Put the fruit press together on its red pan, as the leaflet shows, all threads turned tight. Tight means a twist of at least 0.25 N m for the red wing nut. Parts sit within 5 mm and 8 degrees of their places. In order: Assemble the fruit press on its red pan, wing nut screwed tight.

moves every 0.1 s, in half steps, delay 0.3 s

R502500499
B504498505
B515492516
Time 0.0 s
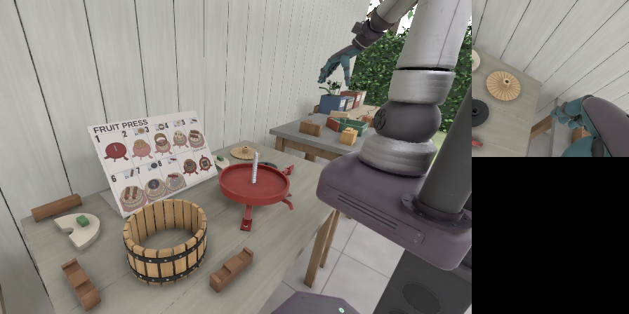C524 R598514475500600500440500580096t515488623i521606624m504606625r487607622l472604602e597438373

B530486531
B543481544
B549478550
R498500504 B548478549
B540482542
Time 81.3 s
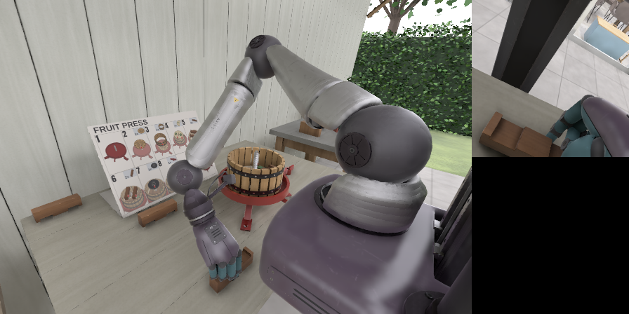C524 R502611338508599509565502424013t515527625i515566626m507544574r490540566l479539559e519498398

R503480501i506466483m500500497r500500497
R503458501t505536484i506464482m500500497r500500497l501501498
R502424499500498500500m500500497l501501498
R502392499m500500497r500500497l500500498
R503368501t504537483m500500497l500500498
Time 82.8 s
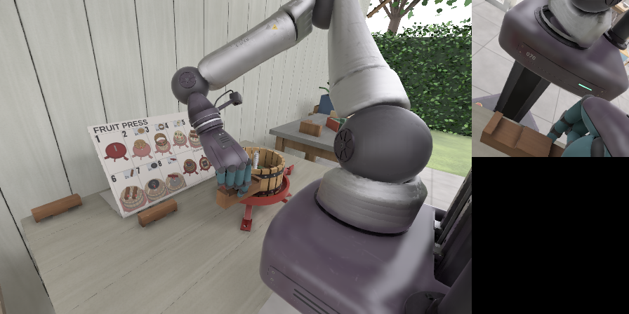C524 R504564356507599509567502426011t515529624i515565625m507545563r490542556l478541551e550469390

R523462647
R521464648502498499500e524518514
R521468648e515524519
R522478650502496499500e507532526
R523494647e498540530
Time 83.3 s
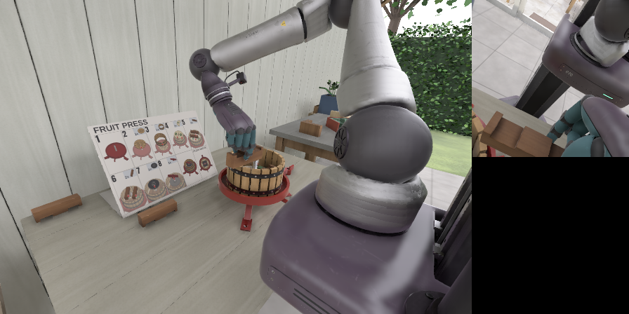C524 R508555385507599509568502427011t515529624i515565625m507545563r490542556l478541551e562468389

R521526630
R516556610502498499500
R511568574
R506564540
R504544516
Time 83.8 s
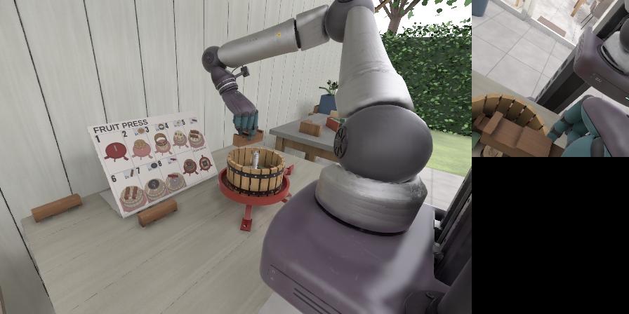C524 R512555415507599509570502428011t515529624i515565625m507545563r490542556l478541551e563477395

R502524504
hold
hold
hold
hold
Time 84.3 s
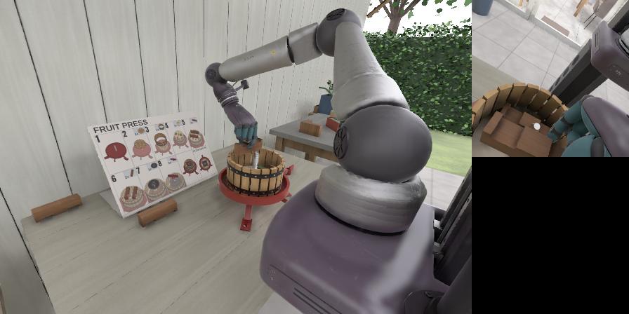C524 R513564421507599509570502429011t515529624i515565625m507545563r490542556l478541551e562482399

R501516497500496500500
R500534496500494500500
R500564496500494500500
R501582497
R503584496
R503574496
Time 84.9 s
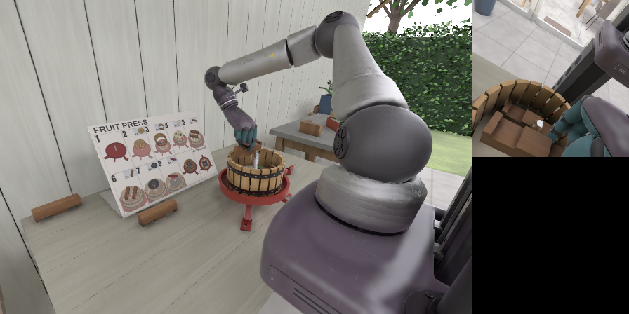C524 R512568420507599509572502430011t515529624i515565625m507545563r490542556l478541551e561484400

R501558497e493538517
R501546497
R500530500
R502514499
hold
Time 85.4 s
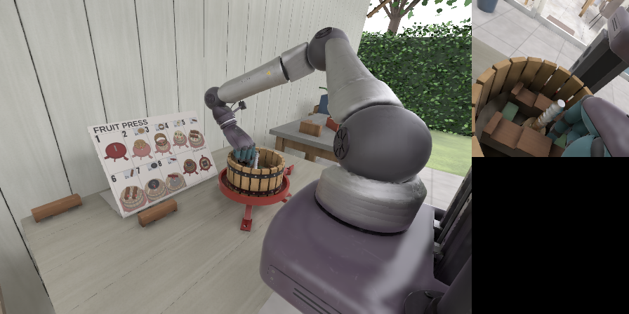C524 R513583420507599510572502431011t515529624i515565625m507545563r490542556l478541551e559492404

hold
Rt502529489i505472488r500501500
Rt501510497i502490497
Rt500499500i499501500r500499500
Rt500497500i498503500r500499500
Rt500495500i499504500
